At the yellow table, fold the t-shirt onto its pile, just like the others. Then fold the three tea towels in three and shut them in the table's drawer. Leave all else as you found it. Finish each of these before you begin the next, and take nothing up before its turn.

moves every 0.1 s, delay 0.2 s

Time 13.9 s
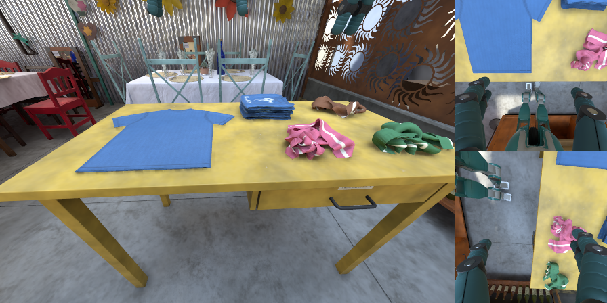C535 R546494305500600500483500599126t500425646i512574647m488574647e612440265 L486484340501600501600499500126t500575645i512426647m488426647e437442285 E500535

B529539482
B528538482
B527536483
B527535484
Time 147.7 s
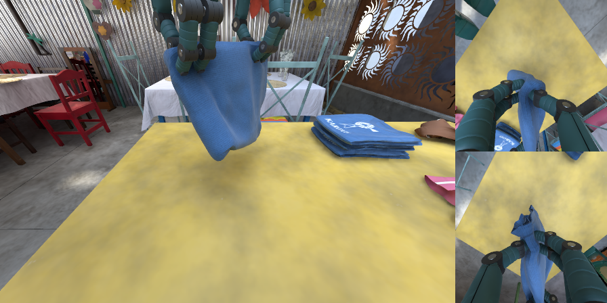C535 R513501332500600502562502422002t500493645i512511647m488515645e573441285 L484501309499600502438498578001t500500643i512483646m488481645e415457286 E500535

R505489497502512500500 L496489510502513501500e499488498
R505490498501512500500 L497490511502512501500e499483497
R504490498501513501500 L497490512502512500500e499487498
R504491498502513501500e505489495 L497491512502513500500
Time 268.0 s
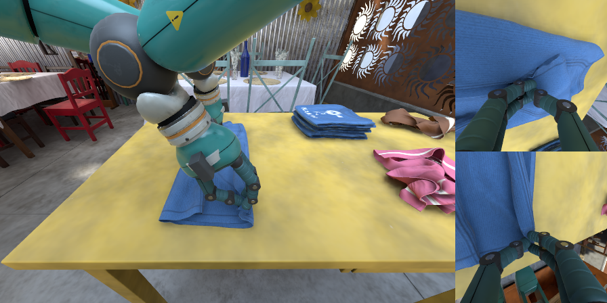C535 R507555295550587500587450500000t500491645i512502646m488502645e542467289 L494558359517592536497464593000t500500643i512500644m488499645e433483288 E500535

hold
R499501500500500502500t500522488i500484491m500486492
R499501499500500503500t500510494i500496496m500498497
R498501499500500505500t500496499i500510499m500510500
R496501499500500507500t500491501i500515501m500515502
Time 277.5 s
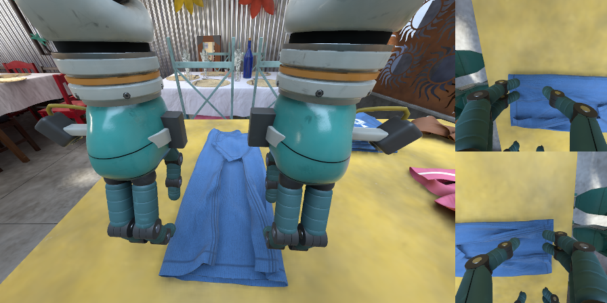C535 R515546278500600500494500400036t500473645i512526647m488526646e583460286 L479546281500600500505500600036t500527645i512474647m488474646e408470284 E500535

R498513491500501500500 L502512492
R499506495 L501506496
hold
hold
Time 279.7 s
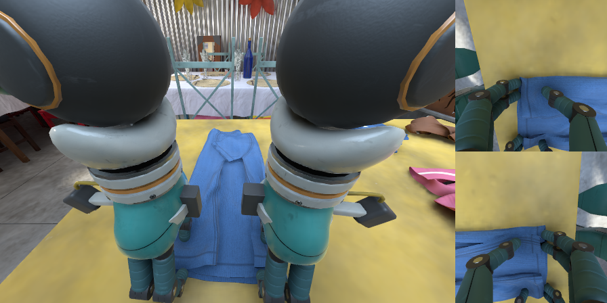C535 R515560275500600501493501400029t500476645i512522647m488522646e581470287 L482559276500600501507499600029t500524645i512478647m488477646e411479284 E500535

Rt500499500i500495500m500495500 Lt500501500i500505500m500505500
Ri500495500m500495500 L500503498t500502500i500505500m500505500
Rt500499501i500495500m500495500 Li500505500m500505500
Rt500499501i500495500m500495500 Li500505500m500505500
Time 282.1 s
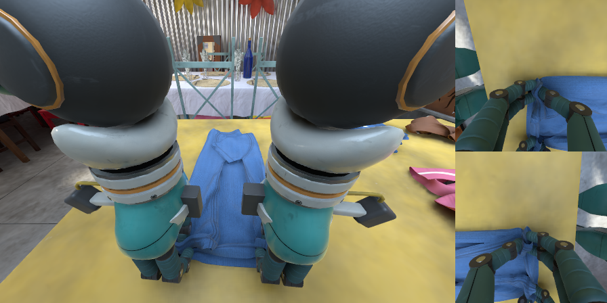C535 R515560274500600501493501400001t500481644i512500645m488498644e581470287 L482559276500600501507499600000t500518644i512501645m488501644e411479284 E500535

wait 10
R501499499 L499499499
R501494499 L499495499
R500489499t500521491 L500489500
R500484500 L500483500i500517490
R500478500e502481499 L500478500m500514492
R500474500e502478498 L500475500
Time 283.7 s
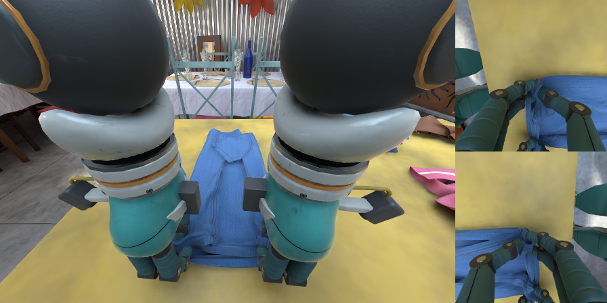C535 R515556274500600500493500400000t500481644i512499645m488498644e582467287 L482556276500600500507500600000t500517644i512501645m488502644e411476284 E500535

R500473499e503479498 L500473500
R501474499 L500474499
R501474500 L500474500e498480500
R500473500500499500500 L500473500e498479499
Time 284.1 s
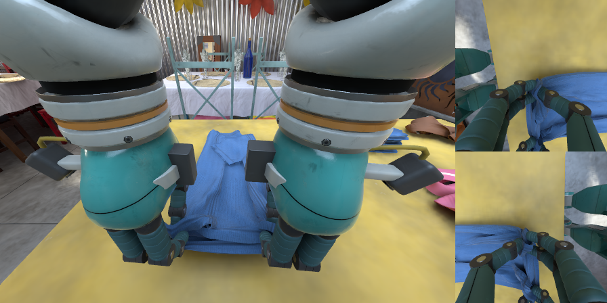C535 R515544274500600500493500400000t500481644i512499645m488498644e583458286 L482543275500600500507500600000t500517644i512501645m488502644e410469284 E500535

R500472500 L500473500500499500500e498481499
R500473500 L500474500
R500473502 L500473502
R500473502500499500500 L500473502
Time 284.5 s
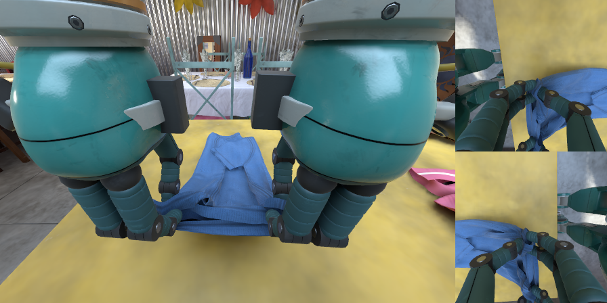C535 R515532274500600500494500400000t500481644i512499645m488498644e585450284 L482531276500600501506499600000t500517644i512501645m488502644e409460284 E500535

R501473502 L500473502499499500500
R501474503 L500473503
R501474505500499500500 L500474505500499500500
R501475507 L501475506
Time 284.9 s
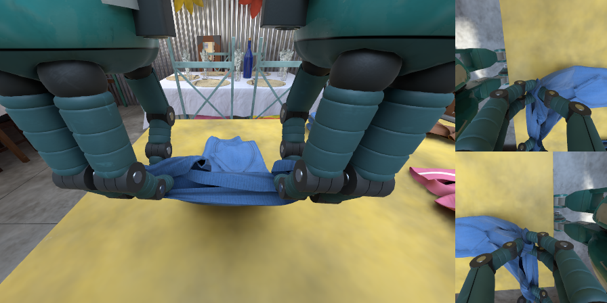C535 R515521275500600500494500400000t500482644i512499645m488498644e587443281 L482521276500600500505500600000t500517644i512501645m488502644e408453283 E500535

R501479508499499499500 L501479507500499500500
R501483508499499499500e501490496 L501483507
R501488506500499500500e501491496 L501488506500499500500
R501491504 L501491505
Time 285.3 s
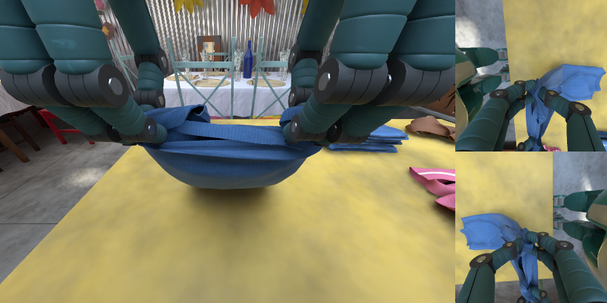C535 R515511278500600500496500400000t500482644i512499645m488498644e589438279 L482511279500600500504500600000t500517644i512501645m488502644e407448282 E500535

hold
R500499501
hold
hold
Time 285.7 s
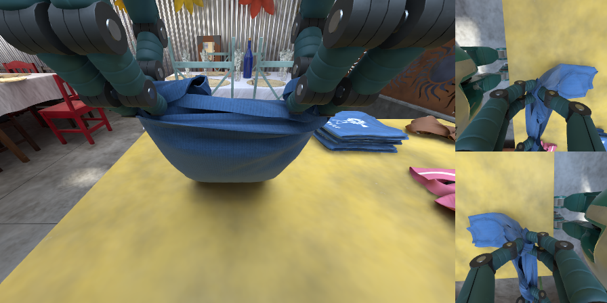C535 R516508280500600500496500400000t500482644i512499645m488498644e589436278 L482507280500600500503500600000t500517644i512501645m488502644e408447281 E500535

hold
L500500500
hold
R500500499
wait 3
R500502503 L500502503
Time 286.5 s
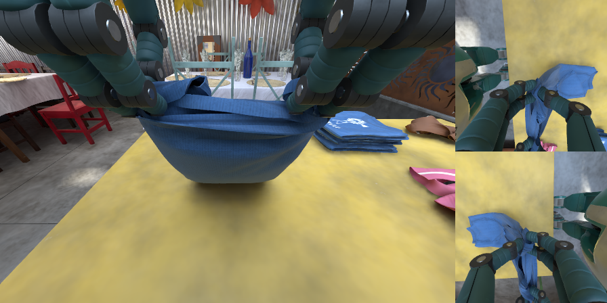C535 R516508279500600500496500400000t500482644i512499645m488498644e589436278 L482507280500600500503500600000t500517644i512501645m488502644e408447281 E500535

R500505507 L500504507
R501507511 L500507510
R501509514500499500500 L501509514500499500500
R501512519 L502512518
R502514522 L501514520
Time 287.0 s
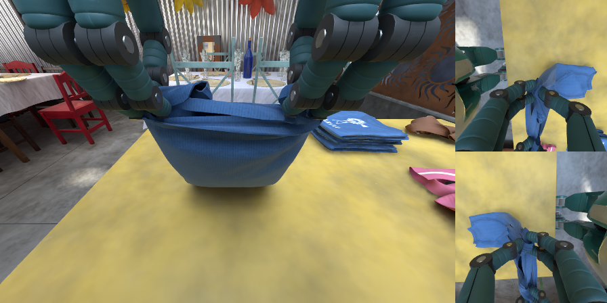C535 R516510283500600500497500400000t500482644i512499645m488498644e589438279 L482510284500600500503500600000t500517644i512501645m488502644e408449282 E500535

R502514523501499500500 L501514522
R502514523 L501514523500499500500e505506503
R502514523499499500500 L501515523
R501514524 L501514522499499500500
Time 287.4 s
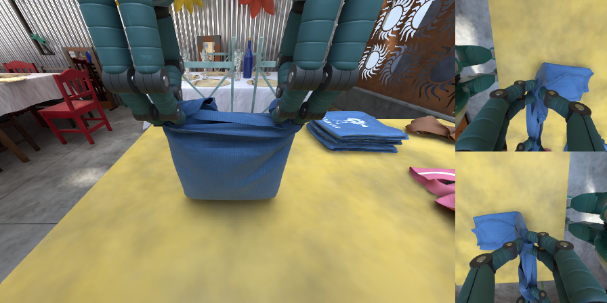C535 R517516292500600500498500400000t500482644i512499645m488498644e589443281 L483515293500600500502500600000t500517644i512501645m488502644e409453283 E500535

R501514524498500500500 L501514522498499500500
R501514524498500500500 L501514523497499500500
R502514524497499500500 L501514523
R502514524497499500500 L501514523498500500500
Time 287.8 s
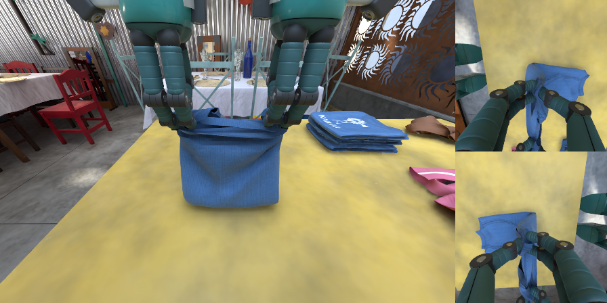C535 R517522302500600497499497400000t500482644i512499645m488498644e587449283 L483522303500600497501503600000t500517644i512501645m488502644e412457285 E500535

R501515523498500500500m500486492 L501514523497500500500
R501516523498500500500 L501516523497499500500
R501516523497499500500 L501517522497499500500
R501517522497499500500 L501517521497500500500
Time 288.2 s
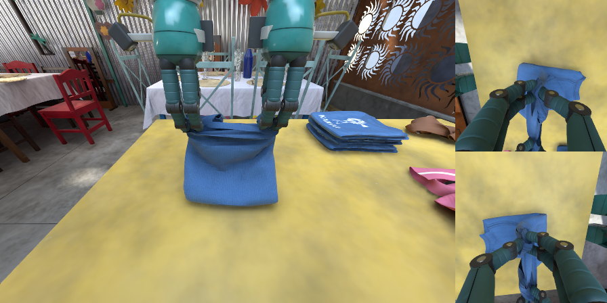C535 R518529312500600493499493400000t500482644i512500645m488498644e583455286 L484528313500600492500508600000t500517644i512501645m488502644e417462287 E500535

R501517521496500500500 L501517521496500500500
R502518520496500500500i500483491 L501518521496500500500
R501519520496500500500 L501519520496500500500
R501520520495500500500 L501520519496500500500
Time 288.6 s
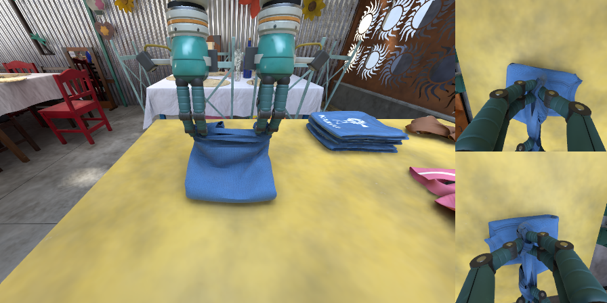C535 R519537323500599486500486401000t500482644i512500645m488498644e577462288 L484536323500599485500515599000t500517644i512501645m488502644e424468289 E500535

R500521519495500500500t500521491 L501521518495500500500
R500522517495500500500 L500521517495500500500
R501519514496500500500 L500519515496500500500
R501516511496500500500m500485492 L500516511496500500500
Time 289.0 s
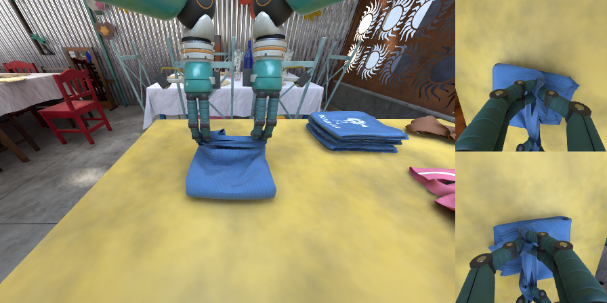C535 R519546331500597477500477403000t500482644i512500646m488498644e567470290 L485545331500597478500522597000t500517644i512501645m488502644e435475290 E500535

R500512508t500521490 L500512507497500500500
R499509505499500499500 L500509505498500500500i500518490
R500505503499500499500
L500501501
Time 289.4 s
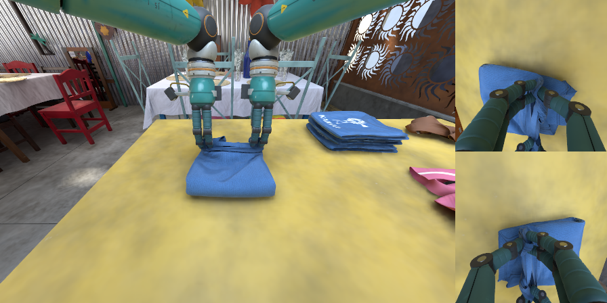C535 R519551334500596473500473404000t500482644i512500646m488498645e558476290 L485551334501596473500527596000t500517644i512501646m488502644e445479289 E500535

hold
Lm500515492
R501500500
hold
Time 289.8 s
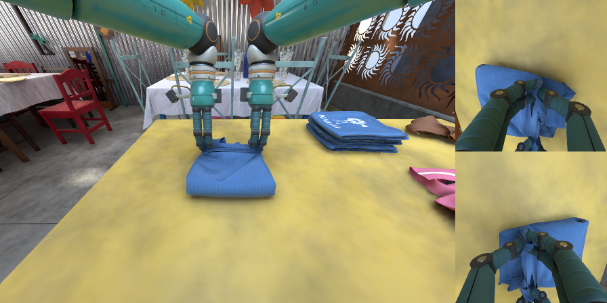C535 R519552334500596473500473404000t500482644i512500646m488498645e557476290 L485551335500596473500527596000t500517644i512501646m488502644e446480289 E500535

hold
R500500502502500500500 L500500502502500501500
R500501504503500500500 L500501504503500500500
R500501505505500500500 L500501505505500500500
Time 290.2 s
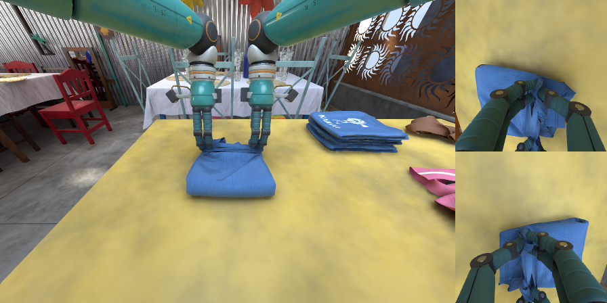C535 R519552335500596474500474404000t500482644i512500646m488498645e558476290 L485551335500596474500526596000t500517644i512501646m488502645e446479289 E500535

R500502506506500500500 L500502506506500500500
R500501506505500500500 L500501506505500500500
R500501505504500500500 L500501505504500500500
hold
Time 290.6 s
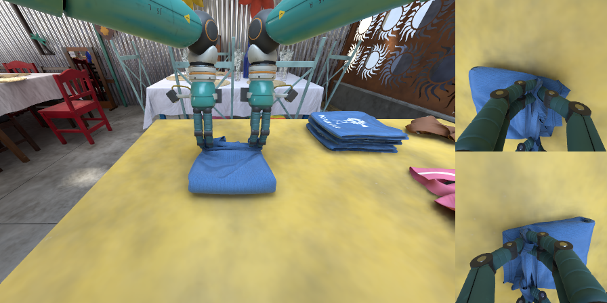C535 R519552338500598481500481402000t500482644i512500646m488498645e560475290 L485552338500598481500519598000t500517644i512501646m488502645e443479289 E500535

hold
hold
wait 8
R500501502502500500500 L500501502502500500500i500517490m500514492
R500503503504500500500t500517494i500491494m500493495 L500502503504500500500t500484494i500509494m500506495
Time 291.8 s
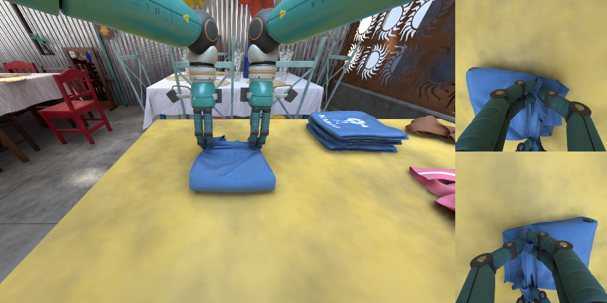C535 R519553338500599483500483401000t500482644i512500646m488498645e561475290 L485552338500599483500517599000t500517644i512501646m488502645e442478289 E500535

R500503505506500500500t500507499i500506499m500509500 L499503505506500500500t500494499i500493499m500491500
R500503507508501500500t500500501i500517501m500519502 L499503507508500500500t500502502i500482501m500481502
R499503509510500500500t500498501i500517501m500519502 L500503509509500500500t500504502i500482501m500481502
R500503511510500500500t500496502i500515501m500516502 L500503510510500500500t500505502i500484501m500484502
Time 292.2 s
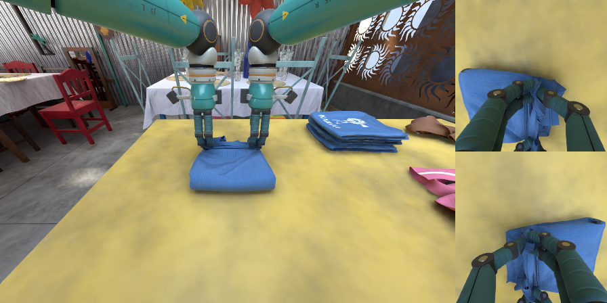C535 R519554340500600491500491400005t500484644i512507646m488506645e563474290 L485553341500600491500509600005t500515644i512493646m488494645e439478289 E500535

R500503512509500500500t500498501i500506501m500506501 L500503512509500500500i500494501m500493501
R500503512508500500500i500501500m500501500 L500502513508500500500t500501500i500499500m500499500
R500502513507500501500 L500502513507500500500i500502500
R500501513505500501500 L500501513505500500500
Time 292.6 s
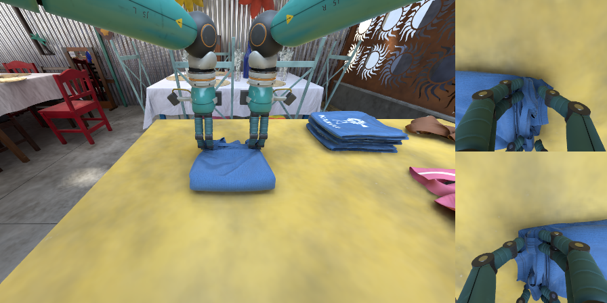C535 R519555346500600506500506400021t500481646i512519647m488519647e565473290 L485554347500600506500494600022t500520646i512480647m488481646e437477289 E500535

R500501513504500500500i500499500 L501501513504500499500m500501500
R500501513504500500500 L501501512504500499500
R500499511504500500500 L500499510504500500500
R500496508504500500500 L500496508504500500500
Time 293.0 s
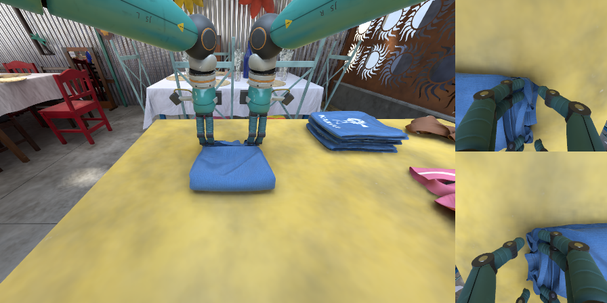C535 R519556351500599512500512401021t500481646i512519647m488518647e564474290 L485555352500599511500489599021t500519646i512482647m488482646e438478289 E500535

R500492504 L500492505
R500489500 L500489501
R499486499 L500487499
R500486499499500500500 L500488498
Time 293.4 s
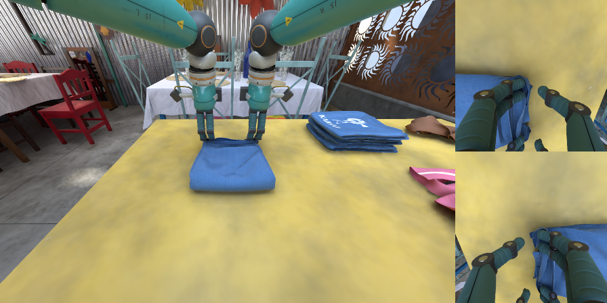C535 R519552353500599515500515401020t500481646i512518647m488518647e564472290 L485551354500599515500485599021t500520646i512482647m488482646e438476289 E500535

R500489498 L500489499499500501500
R500491498 L500491499
R500493499 L500494499
R500495500 L499496499
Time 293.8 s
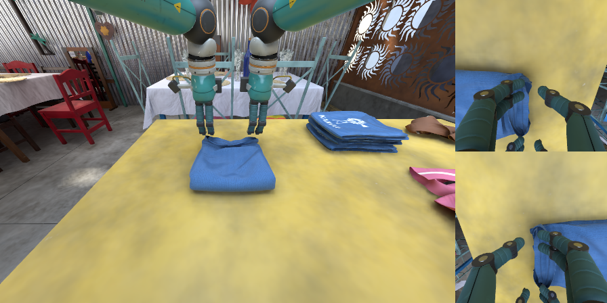C535 R519548353500599514500514401020t500481646i512518647m488518647e565469290 L485547353500599514500486599021t500520646i512482647m488482646e437473290 E500535

hold
R500499500
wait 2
R500499499500497499500t500496500i500504500m500504500 L499498496500500499500t500495500i500504500m500504500
R500497499499494499500t500488500i500512500m500512500 L498497492501500498500i500505500
